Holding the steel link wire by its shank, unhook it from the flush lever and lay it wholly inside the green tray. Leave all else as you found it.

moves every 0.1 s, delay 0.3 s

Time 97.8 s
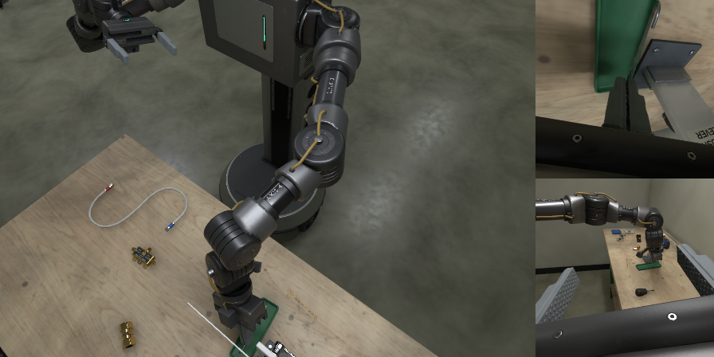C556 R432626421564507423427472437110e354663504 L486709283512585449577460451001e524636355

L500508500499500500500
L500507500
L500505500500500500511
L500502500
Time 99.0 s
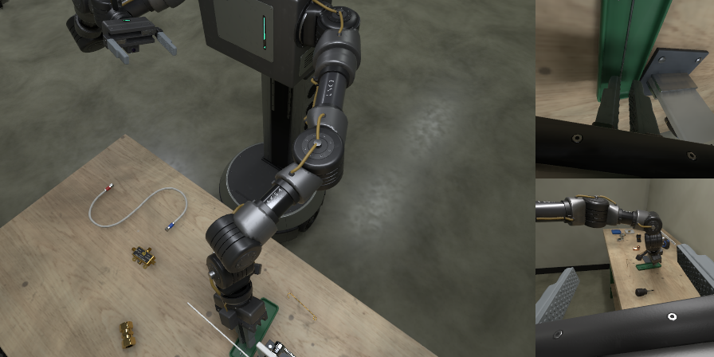C556 R432626421564507423427472437110e354663504 L486711283512585448577459451025e524637355

L495468520500500500540e505476499
L496474518500500500540e503477500
L497479515501499500527e499479501
L498488509e498488501
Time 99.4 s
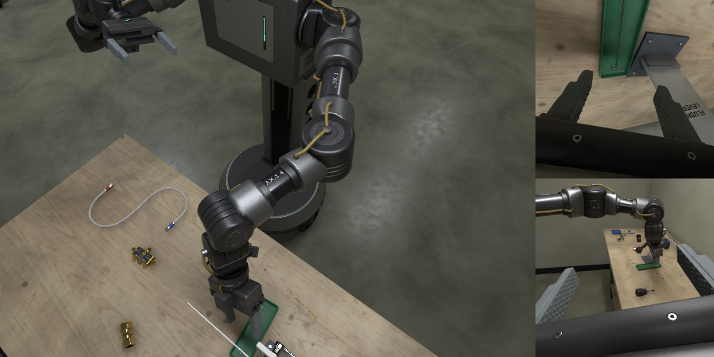C556 R432626421564507423427472437110e354663504 L484699289512585448577459451076e527630354

L499497504e500497501
Le498499500
hold
hold
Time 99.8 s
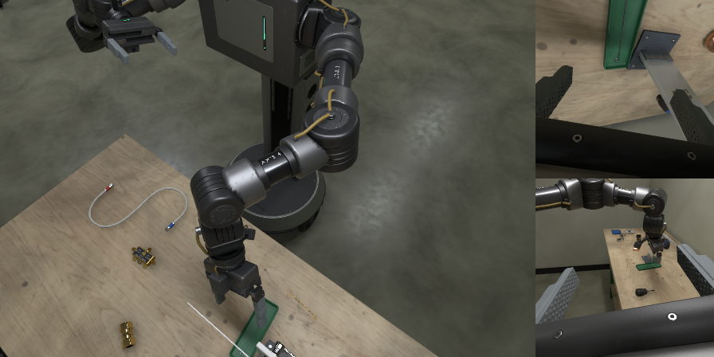C556 R432626421564507423427472437110e354663504 L483691294512585449577459452110e528622354

L500499501
hold
hold
hold
hold
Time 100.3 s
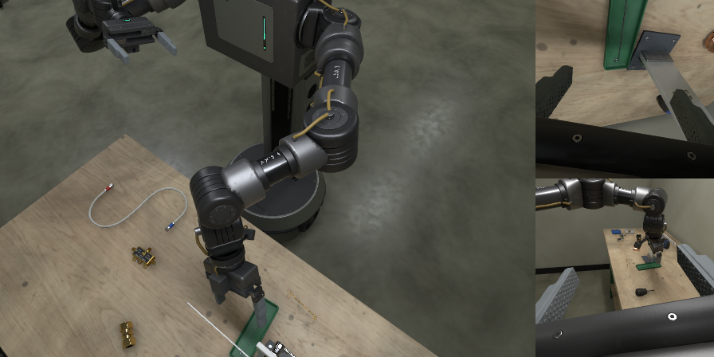C556 R432626421564507423427472437110e354663504 L483691294513585449577459452110e527622355

hold
hold
hold
hold
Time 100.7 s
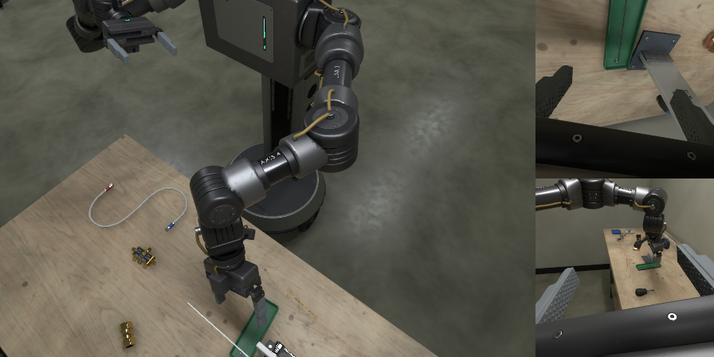C556 R432626421564507423427472437110e354663504 L483691294513585449577459452110e527622355

hold
hold
hold
hold
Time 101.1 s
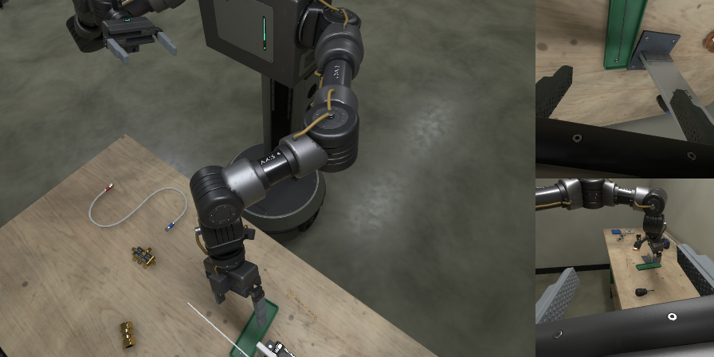C556 R432626421564507423427472437110e354663504 L483691294513585449577459452110e527622355

done
